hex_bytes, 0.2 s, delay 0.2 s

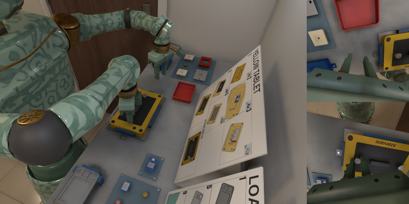R -87 523 453, 0 100 0, -4 0 100, 17. L 29 503 689, -1 100 -1, -69 -1 -72, 34. Camera 565, 0 70 71, 100 1 0

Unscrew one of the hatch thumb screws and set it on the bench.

7FF8058007FB7F7252EBE800800800800800800B20
